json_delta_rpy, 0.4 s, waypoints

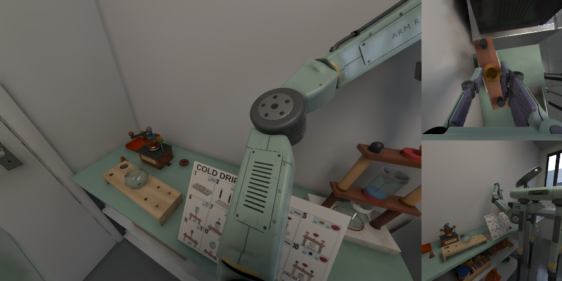R 697 -295 1211, -7 -42 -91, -99 16 0, 30. Base. Camera 235 39 1348, 73 36 -57, 44 -90 0

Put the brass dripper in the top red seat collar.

{"arm": {"position": {"x": -0.6, "y": 0.1, "z": -25.4}, "grip": 0.14}, "base": {"forward": 0.0, "left": 0.1, "turn_left": 0.0}}
